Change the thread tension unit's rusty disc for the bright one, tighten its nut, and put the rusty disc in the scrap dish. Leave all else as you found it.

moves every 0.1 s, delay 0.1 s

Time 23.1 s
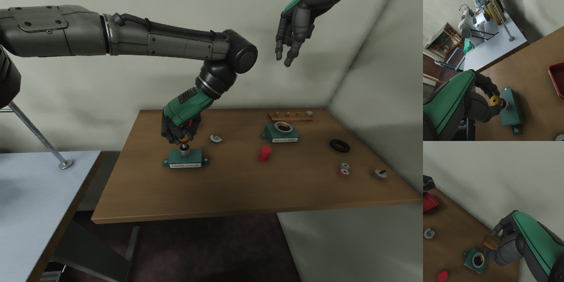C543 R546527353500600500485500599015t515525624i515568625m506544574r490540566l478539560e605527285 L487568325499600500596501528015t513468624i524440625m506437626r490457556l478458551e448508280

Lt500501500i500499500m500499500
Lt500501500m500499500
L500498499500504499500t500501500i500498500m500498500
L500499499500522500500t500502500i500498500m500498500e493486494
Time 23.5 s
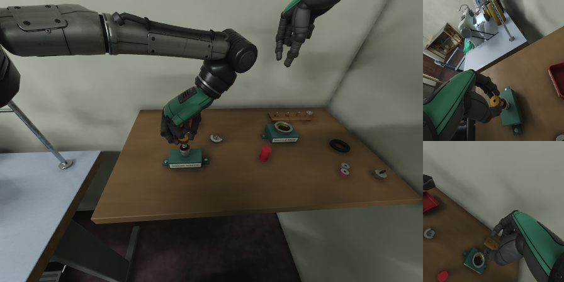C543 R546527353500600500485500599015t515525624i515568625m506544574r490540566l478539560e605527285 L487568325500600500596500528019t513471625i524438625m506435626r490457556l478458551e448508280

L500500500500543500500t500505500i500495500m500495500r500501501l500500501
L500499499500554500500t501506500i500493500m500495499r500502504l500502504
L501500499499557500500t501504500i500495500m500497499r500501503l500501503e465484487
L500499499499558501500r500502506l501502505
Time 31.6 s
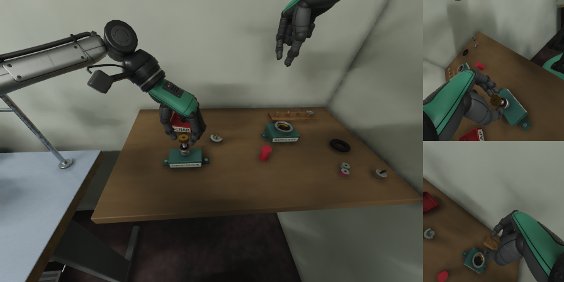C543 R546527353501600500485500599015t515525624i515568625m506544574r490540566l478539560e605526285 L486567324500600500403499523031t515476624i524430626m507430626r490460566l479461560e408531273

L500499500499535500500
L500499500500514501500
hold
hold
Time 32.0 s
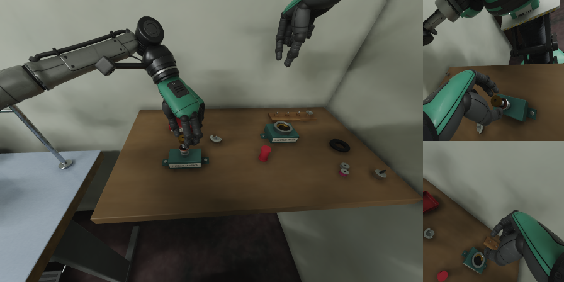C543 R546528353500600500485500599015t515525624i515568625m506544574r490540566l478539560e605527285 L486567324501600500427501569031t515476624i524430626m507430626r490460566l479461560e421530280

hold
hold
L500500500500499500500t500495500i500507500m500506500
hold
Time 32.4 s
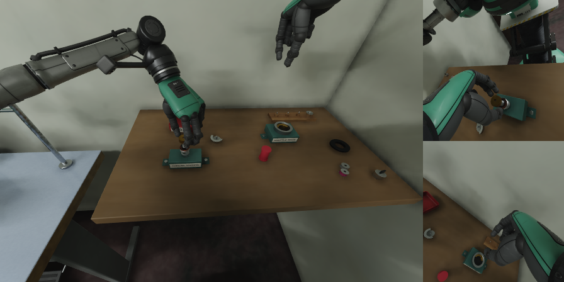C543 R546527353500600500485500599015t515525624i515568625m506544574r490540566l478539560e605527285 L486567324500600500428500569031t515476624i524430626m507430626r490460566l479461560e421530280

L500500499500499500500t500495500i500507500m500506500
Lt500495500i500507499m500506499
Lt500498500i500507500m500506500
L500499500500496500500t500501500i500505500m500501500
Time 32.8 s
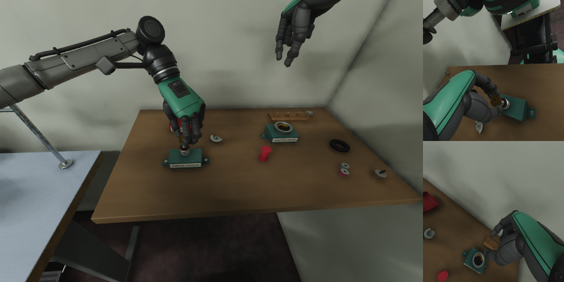C543 R546527353500600500485500599015t515525624i515568625m506544574r490540566l478539560e605527285 L486567324500600500427500568019t515472625i524438626m507437626r490460566l479461560e421530280

L500500500500476500500t501492497i499504498m499504498r500500499l500500499
L499500500501455500500t502482495i498507497m499507496r500500497l500500497e460497480
L499500500501444500500t503476492i498509495m499509495
L499499499501443499500t502478493i498510496r500500497e459488471
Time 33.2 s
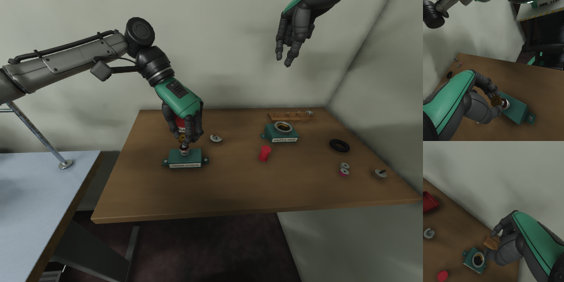C543 R546527353500600500485500599015t515525624i515568625m506544574r490540566l478539560e605527285 L486568324499600500409499541016t515471624i524440626m506439625r490460565l479461559e413530276

L500499499501445499500t502480493i498511496m500510496r500500497l501499498
L501498500501448499500l501499498e477474476
L501498500501450499500r500500497l501499498
L501498500501452499500r500500497l500500498e495470487
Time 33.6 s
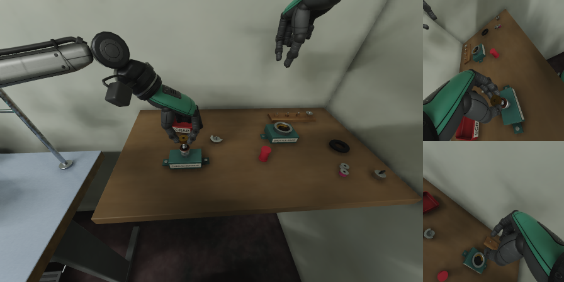C543 R546528353500600500485500599015t515525624i515568625m506544574r490540566l478539560e605527285 L487568324499600500407499464015t514469624i525440625m506438625r490460561l479460556e400523265

L501498500501453499500
L501498500501452499500r500499497l500500498e515467500
L501498500501450500500
L501498501500447500500e533472513
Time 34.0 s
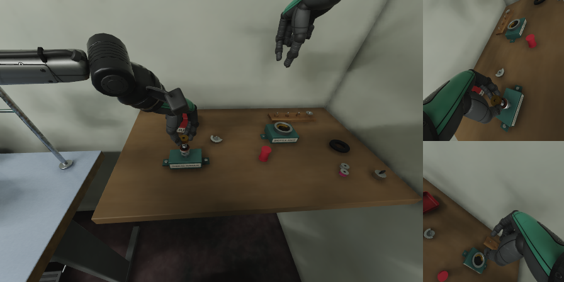C543 R546528353501600500485500599015t515525624i515568625m506544574r490540566l478539560e605527285 L487568324500600500451500413015t514469624i525440625m507438625r490460558l479460553e401511262

L501498501500443500500i497511496r499499499l500499499
L501497501501442500500e548482521
L501497501501442500500
L501497501501441500500t504480493r500499499l500499499e553492519
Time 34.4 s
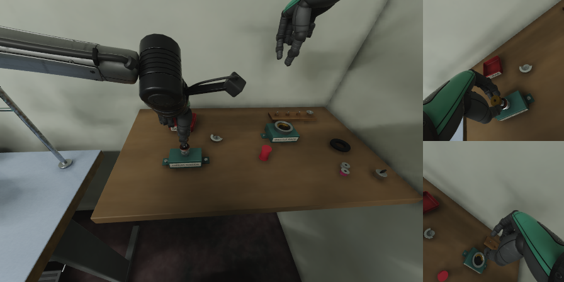C543 R546527353501600500485500599015t515525624i515568625m506544574r490540566l478539560e605526285 L487568324501600500527500404015t514470624i524440625m507439625r490458557l478459552e416501268

L501498501500441501500
L500497501500442501500
L500498501500442500500e544505511
L500498501500442500500e543502506
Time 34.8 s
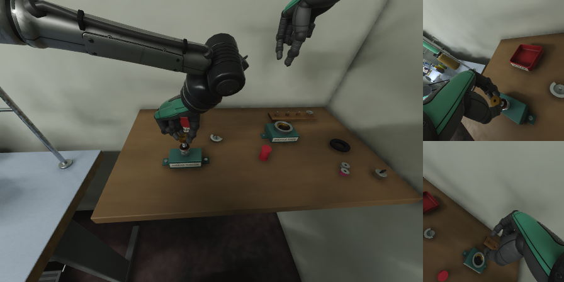C543 R546527353501600500485500599015t515525624i515568625m506544574r490540566l478539560e605526285 L487568325500600501589500455016t514470624i524440625m506439625r490458556l478458551e435501276

L501497500500444500500e532516510
L501497500500462500500
L500498501499484499500
L500498500
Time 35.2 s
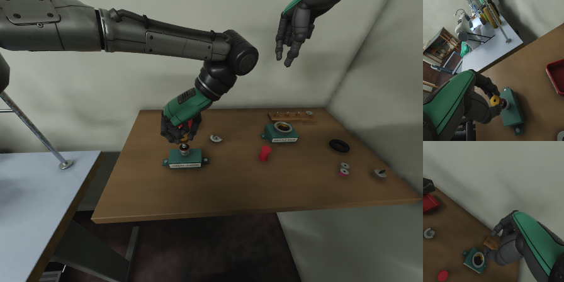C543 R546527353500600500485500599015t515525624i515568625m506544574r490540566l478539560e605527285 L486568325499600501597501523015t514469624i524440625m506438626r490458556l478458551e447506280

hold
Lt504484495i499508497m499508496
Lt501494499i499503499m500503499
Lt500501500i500499500m500499500
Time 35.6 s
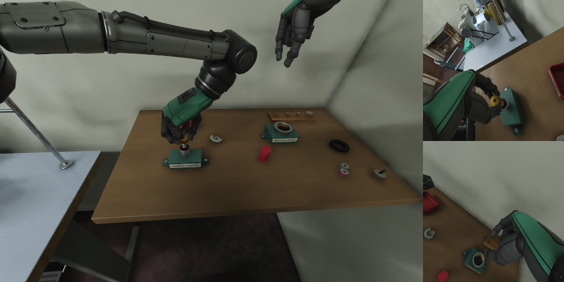C543 R546528353500600500485500599015t515525624i515568625m506544574r490540566l478539560e605527285 L486568325500600501596500529016t514470624i524440625m506438625r490458556l478458551e448507280

L500498500499501500500t500501500i500499500
L501498500499504500500t500501500i500498500m500498500
L501499500499522499500t500502500i500497500m500498500
L501500500499543499500t500505500i500494500m500494500r500500501l500500501e481482491
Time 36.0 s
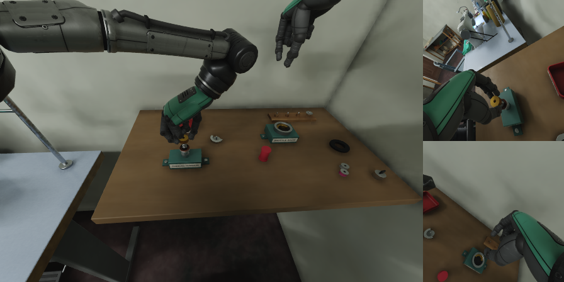C543 R546528353500600500485500599015t515525624i515568625m506544574r490540566l478539560e605527285 L486568325499600500596501526020t513472624i524438625m506436626r490458556l478458551e448506280

L501499499499555500500t501505500i500493500m500493499r500500503l501502503
L501499498500557501500t501503500m500495499r500501504l501503504
L501499498500557500500t501501500m500499500r500502507l500501503
L500500499499557500500t501500500m500501500r500500504l500501502e455494484
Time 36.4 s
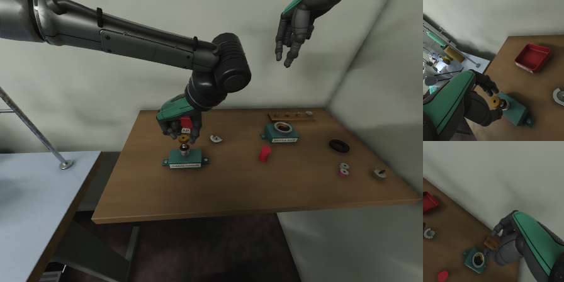C543 R546528353500600500485500599015t515525624i515568625m506544574r490540566l478539560e605527285 L487568325500600500590500457031t514476624i524431625m506429625r490458559l479460554e437500276

L500500499499557501500r500500504l500500502
L500500498499558500500r500500502e450506480
L499500498499558500500r500501503l500500502
L499500499499557500500
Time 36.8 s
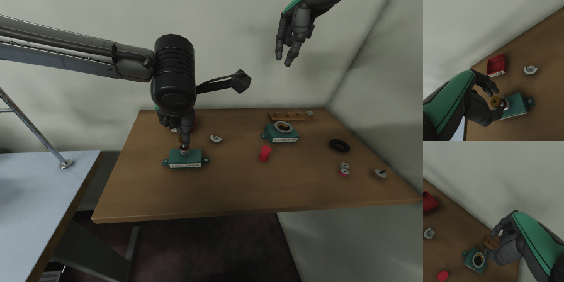C543 R546527353500600500485500599015t515525624i515568625m506544574r490540566l478539560e605527285 L487567324500600500519500402031t515477624i524430625m506430625r490459564l478461557e418499268

L499501499500553500500l500500502e462521483
L499501500500550499500
L499500500499548499500
L499501501498546499500l501500501
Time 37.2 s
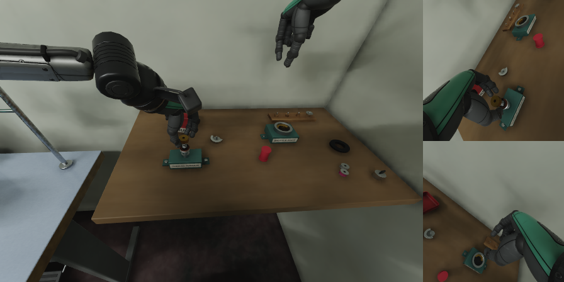C543 R546528353500600500485500599015t515525624i515568625m506544574r490540566l478539560e605527285 L487567324499600501445500416031t515477624i524430625m506430625r490460566l478461559e402508262

L499501501499546500500e495537509
L499501500499549500500e503549517
L499501500499553500500
L499501500499556500500
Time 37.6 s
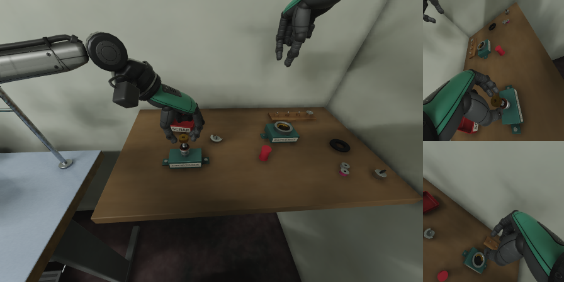C543 R546527353501600500485500599015t515525624i515568625m506544574r490540566l478539560e605527285 L487567324499600501408499461031t515477624i524430625m506430625r490460566l479461559e399523265

L500500500499558500500
L501500499499558500500
L501500499499556500500e548497526
L500499500499537501500
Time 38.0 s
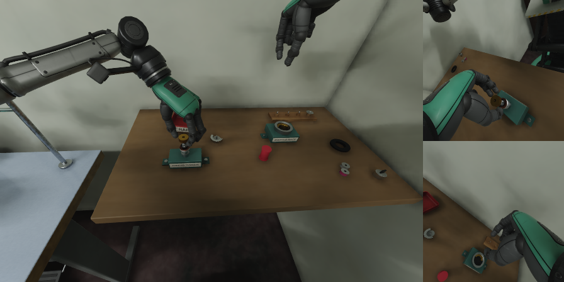C543 R546527353501600500485500599015t515525624i515568625m506544574r490540566l478539560e605526285 L486567324501600501413500550031t515477624i524430625m506430625r490460566l479461559e412532275

L500499500500515501500
L499500499500503501500
L499500499
hold
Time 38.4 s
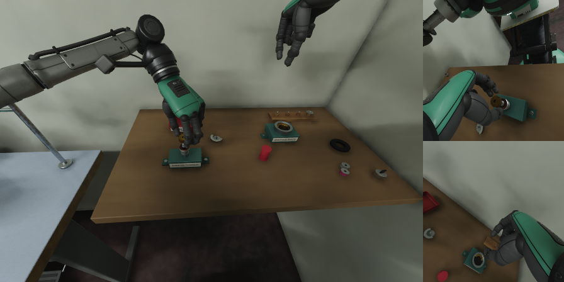C543 R546527353500600500485500599015t515525624i515568625m506544574r490540566l478539560e605526285 L486567324501600500427500569031t515476624i524430625m506430625r490460566l479461559e421530280

Lt500498500i500502500m500502500
Lt500496500i500505500m500505500
Lt500496500
L500499500500499500500t500496500i500505500m500505500
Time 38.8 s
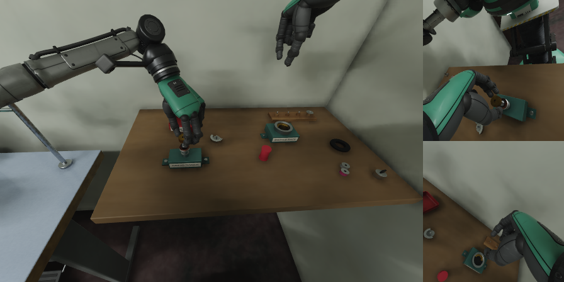C543 R546527353500600500485500599015t515525624i515568625m506544574r490540566l478539560e605526285 L486567324500600500427500569026t515474624i524433625m506433625r490460566l479461559e421530280

Lt500496500i500505500m500505500
L500500500500499500500t500496500i500505500m500505500
L500500500500497500500t500501500i500505500m500505500
L500500500501479500500t500497499i500502499m500502499
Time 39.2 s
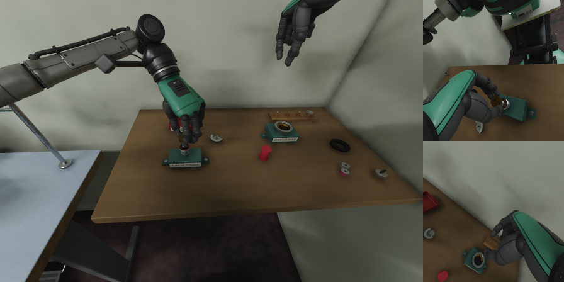C543 R546527353500600500485500599015t515525624i515568625m506544574r490540566l478539560e605526285 L486567324500600500427500568019t515472624i524438626m506437626r490460566l479461559e421530280

L500500500501457500500t501488497i499505498m500505497r500500498l500500499e461497480
L499500500501444500500t502479494i498508497m500507496r500500497l500500497
L499499499501442499500t502478493i498509497m500509496
L500499499501445499500i498511496m499510496r500500497e466486473
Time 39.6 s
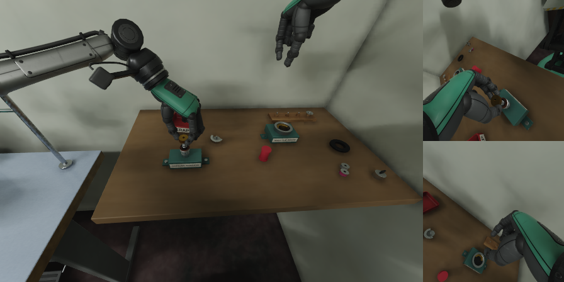C543 R546527353500600500485500599015t515525624i515568625m506544574r490540566l478539560e605527285 L486567324499600500401499513016t515469624i524439625m506438625r490460564l479461557e409529273

L501499500501448499500r500500497l501499498e478473477
L501499500501450499500l501499498
L501498499501452499500r500500497l501499498e494470486
L501499500501453499500l500500498
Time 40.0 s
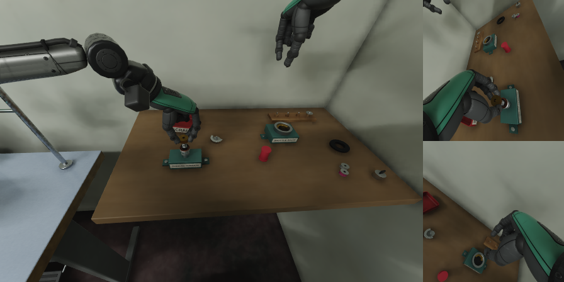C543 R546527353500600500485500599015t515525624i515568625m506544574r490540566l478539560e605527286 L487568324499600500418499443015t515469624i524439625m505439625r490460561l479460555e399520264

L501498500500452499500m500510496r500499497l500500498e512469499
L501498500500450499500e522467505
L501498501501447500500r500499498l500499498
L501498501501444501500e540476518
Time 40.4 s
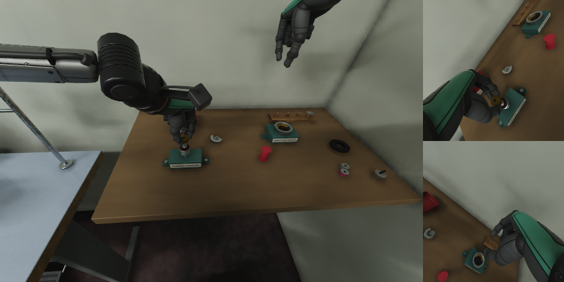C543 R546528353501600500485500599015t515525624i515568625m506544574r490540566l478539560e605527285 L487568324501600499474500403015t515469624i524439625m506439625r490459558l479460553e403508262

L501498501501442501500
L501498501500441500500r499499499l500499499e553486521
L501498501500441500500
L501498501500442501500
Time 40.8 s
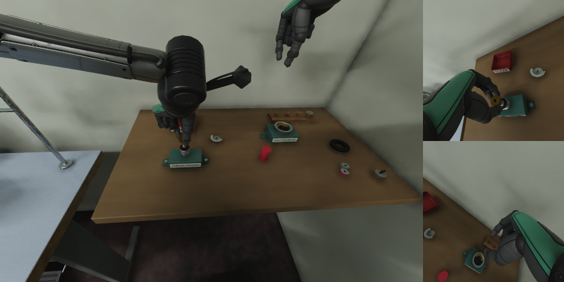C543 R546527353501600500485500599015t515525624i515568625m506544574r490540566l478539560e605526285 L487568324501600500554499416015t514470624i524440625m506439625r490458556l478458551e420500270

L501498501500442501500e548505516
L500498501500442501500e547505512
L500498500500442500500e542506509
L500498500500443500500
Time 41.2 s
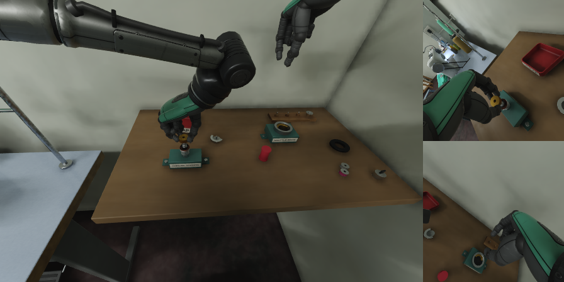C543 R546527353501600500485500599015t515525624i515568625m506544574r490540566l478539560e605527286 L487568325500600501599500483015t513470624i524440625m506439625r490458556l478458551e439501277

L500498500500460500500e516519509
L501498500499482500500
Lt505479493i498509497m500511495r500499499
hold
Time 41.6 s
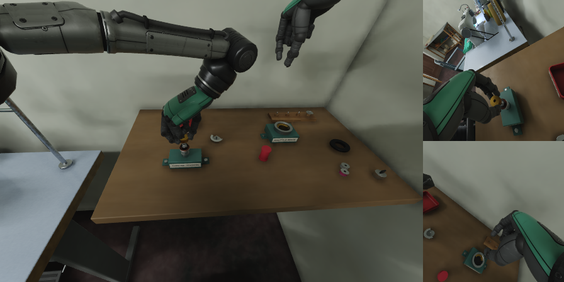C543 R546527353501600500485500599015t515525624i515568625m506544574r490540566l478539560e605527285 L486567325499600501596500529015t513470624i524440625m506438626r490458556l478458551e447507280

Lt505482495i498508498m500509496r500499500
Lt501493498i499504499m500504498
L500498500499501500500t499501500i500501500m500499500r500501500
Lt499501500i500500499m500499500r500501500
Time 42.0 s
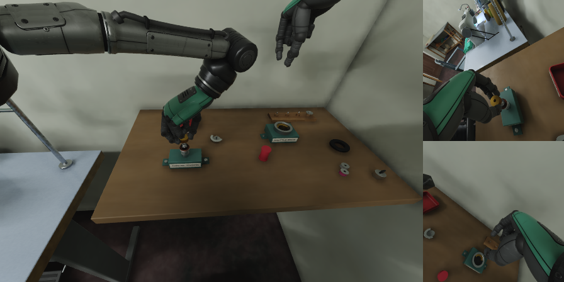C543 R546527353500600500485500599015t515525624i515568625m506544574r490540566l478539560e605527285 L486567325499600501596500529016t514470624i523439626m506438626r490457556l478458551e447507280

L501499500499503499500t500502500i500499499m500498500
L501499500499520499500t500501500i500497500m500498500e493489495
L501499499499541500500t500504500i500495500m500495500r500500501l500500501
L501499499500554500500t501504500i500492500m500493499r500500503l500501501e474479488
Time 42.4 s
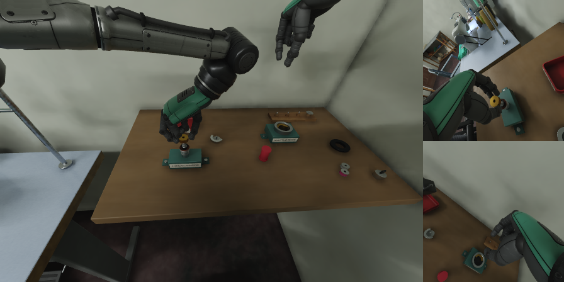C543 R546527353500600500485500599015t515525624i515568625m506544574r490540566l478539560e605527285 L486567325500600500600500510021t513472624i524437625m506435626r490458556l478458551e446506279

L501500498500558500500i500494500m501495499r500501504l501502505
L500499499499558501500t502502500r500501507l501503505
L500499499499557501500m501500500l501502505e456494485
L500500499499557500500m500501500r500501504l500500503
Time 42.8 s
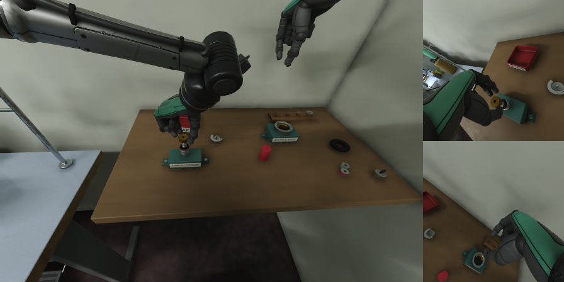C543 R546527353500600500485500599015t515525624i515568625m506544574r490540566l478539560e605527285 L487567325500600500581500441031t514476624i524431625m506429625r490459561l479460555e433499274

L500500498499557500500r500500502l500500503e450506481
L500501498499557500500r500500502
L500500499499557500500e454518480
L499500499499554499500
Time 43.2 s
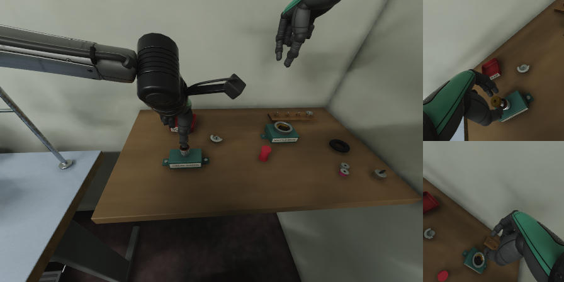C543 R546527353500600500485500599015t515525624i515568625m506544574r490540566l478539560e605527285 L487567324499600499500499400031t515476624i524431625m506430625r490460565l478461559e413501267

L498500500500550499500
L498501500500548499500e479522492
L499501500499547499500
L500500500498546499500e494536508
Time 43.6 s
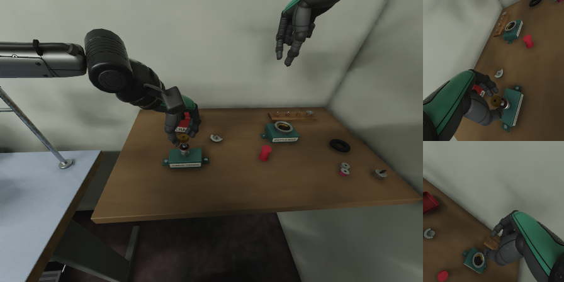C543 R546527353500600500485500599015t515525624i515568625m506544574r490540566l478539560e605527285 L487567324499600501433500426031t515476624i524431625m506430625r490460566l478461559e400510261

L500501501498549500500e503550518
L499502501499553500500
L499502500499556500500
L500499500499557500500
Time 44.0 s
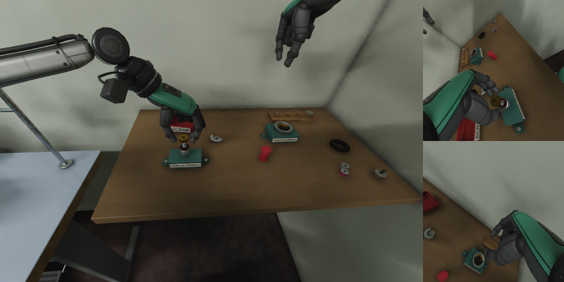C543 R546527353501600500485500599015t515525624i515568625m506544574r490540566l478539560e605527285 L487567324499600500401499489031t515476624i524431625m506430625r490460566l478461559e401526267

L501499499499558500500
L501500499499557500500e548500526
L500500500500539500500
L500499500500517501500
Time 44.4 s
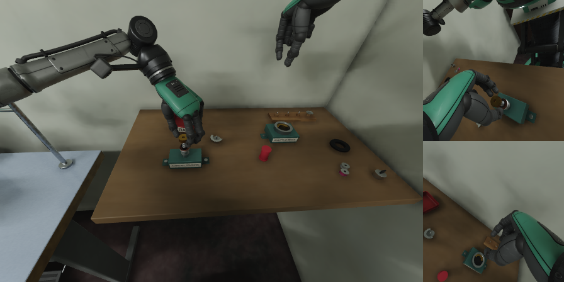C543 R546527353501600500485500599015t515525624i515568625m506544574r490540566l478539560e605527285 L486567324501600500418501557031t515476624i524431625m506430625r490460566l478461559e417531278

hold
hold
Lt500499500i500501500m500501500
L500500500500499500500t500495500i500504500m500504500
Lm500504500
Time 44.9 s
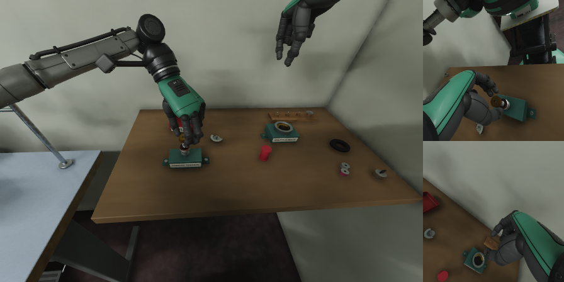C543 R546527353501600500485500599015t515525624i515568625m506544574r490540566l478539560e605527285 L486567324500600500427500569031t515476624i524431625m506430625r490460566l478461559e421530280

L500500500500499500500t500496500i500504500m500504500
Lt500496500i500504500m500504500
L500500500500495500500t500501500i500504500m500504500
L500500500500476500500i500504500m500504500e478498490
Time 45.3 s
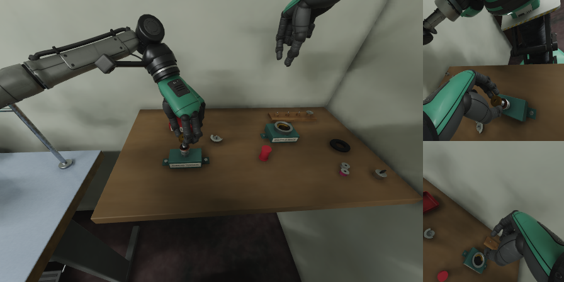C543 R546527353500600500485500599015t515525624i515568625m506544574r490540566l478539560e605527285 L486567324500600500427500568022t515472624i524436625m506435625r490460566l478461559e421530280

L500500499501456500500i500504500m500505500
L499499499501445500500t501491498i499502499m500502499
L499499499501442499500t501483496i499505498m500505497r500500497l501500498e459488471
L500499500501444499500t502477493i498508497m499509495
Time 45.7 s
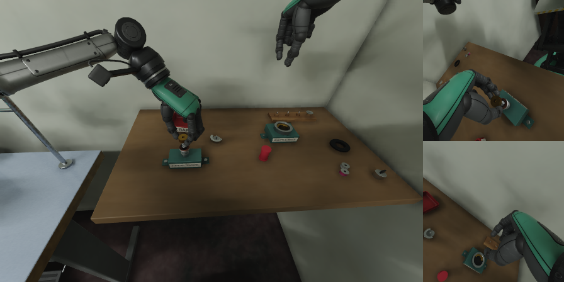C543 R546527353500600500485500599015t515525624i515568625m506544574r490540566l478539560e605527285 L487567324499600500402499522019t515472624i524439625m506438626r490460566l478461559e408529273

L501498500501448499500t502481494i499509497r500500497l501500497e477474476
L501498500501451499500t502481494i498511497m499511496r500500497l501500497
L501498501501453499500e497468488
L501498501501453499500m500510496r500500497l500500498
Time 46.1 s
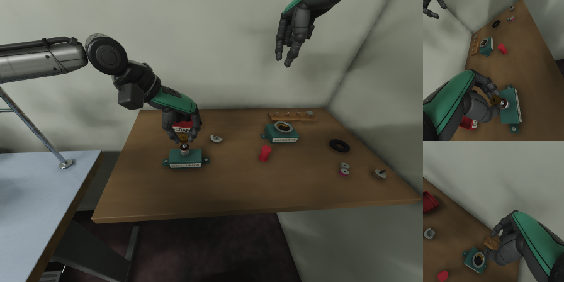C543 R546527353501600500485500599015t515525624i515568625m506544574r490540566l478539560e605527285 L487567324499600500414499448015t515469624i524439625m506438625r490460562l479461556e398520263

L501498500501451499500r500500497l500500498e514469500
L501498501501449500500
L501498501500447500500t501480493r500499497l500499498e532473513
L501498501500444500500
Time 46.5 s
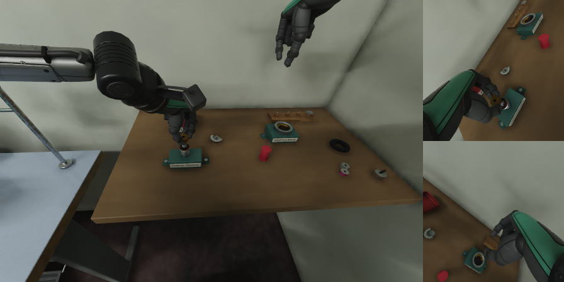C543 R546527353501600500485500599015t515525624i515568625m506544574r490540566l478539560e605527285 L487567324500600500467500405015t515469624i523439625m506439625r490460559l479461554e403508263

L500498501501442500500e548480520
L500499501501441500500r499499499l500499499
L500499501500441500500e553494520
L500499500500442500500
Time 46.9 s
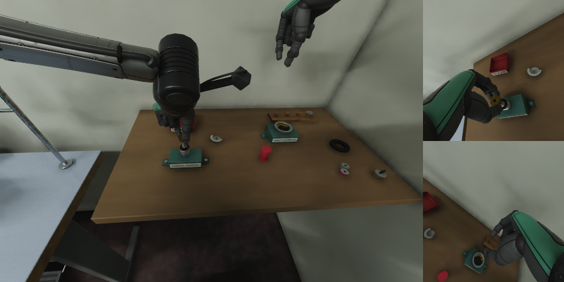C543 R546527353501600500485500599015t515525624i515568625m506544574r490540566l478539560e605527285 L487567325501600500537500407015t515469624i523440625m506439625r490459557l479460552e421500270

L500499500500442500500i499509496m500509496r500498499l500499499e548506516
L500500500499442500500e544507512
L500499499499442500500e542504507
L501499499499444500500e531517510
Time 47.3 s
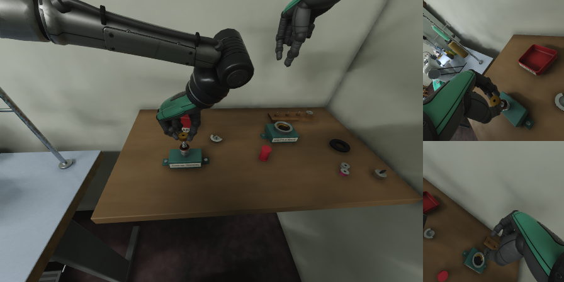C543 R546527353501600500485500599015t515525624i515568625m506544574r490540566l478539560e605527285 L487567325500600501597500475015t514470624i523440625m506439625r490457556l478458551e440501277

L501498500499462500500
L500499499
L500495499
L500493498
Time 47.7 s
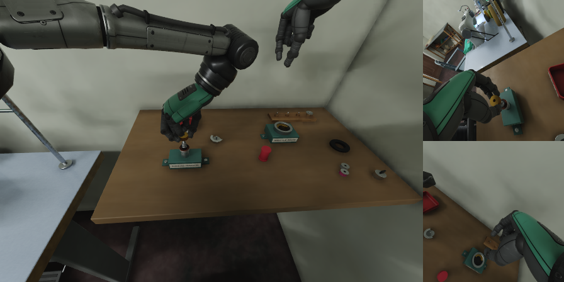C543 R546528353501600500485500599015t515525624i515568625m506544574r490540566l478539560e605527285 L487566325499600500596500529015t514469624i524440625m506438625r490457556l478458551e448506279

L501492499t502483495i498508498m500508497
L501493500t502487496i499506498m500507497e502494497
L500495500e502494497
hold
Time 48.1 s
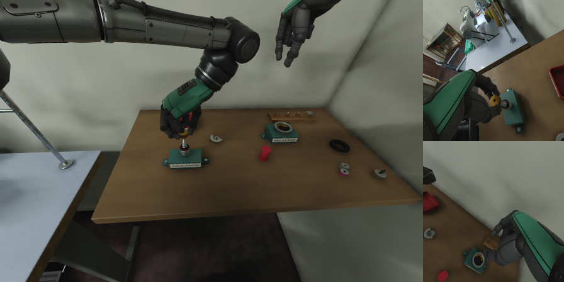C543 R546527353500600500485500599015t515525624i515568625m506544574r490540566l478539560e605527285 L487563325500600500596500528016t515469624i524439625m506438625r490457556l478458551e448504279

Lt501486496
hold
hold
L497499500500504500500
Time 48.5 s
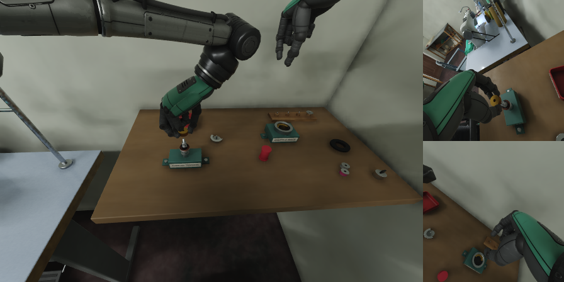C543 R546527353500600500485500599015t515525624i515568625m506544574r490540566l478539560e605527285 L487563325500600500596500528016t515469624i524439625m506438625r490457556l478458551e449503279

L493498501500509500500e495489495
L487496503500519500500e487481490
R499500499 L481495504500528500500e476481488
R495502497500499500500 L475495505500534500500t501485495e465484487
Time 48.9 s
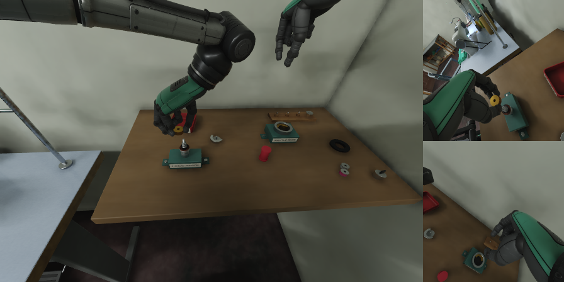C543 R546527353500600500485500599015t515525624i515568625m506544574r490540566l478539560e605527285 L483562326500600500600500509016t515469624i524439625m506438625r490457556l478458551e446500277

R489506494500497500500 L473495506500537500500t501483495i498508498m500508497e458488485
R479512489501493500500 L472495506500539500500t501481494i498509497m500509496e455490482
R469519483502491501500 L473496505499540501500t501480493
R461523479502489501500 L473496505500539501500
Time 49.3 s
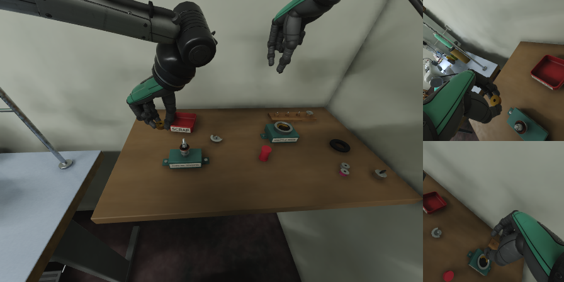C543 R540531350500600501479499598015t515525624i515568625m506544574r490540566l478539560e605528285 L472560328500600500590500456015t515469624i524439625m506438625r490457556l478458551e429494270

R457525476502487501500 L473497506500539500500
R455527475502486501500 L472499506499539500500
R455527476502486501500 L472499506499539500500
R456527476502486502500 L472500506500539500500
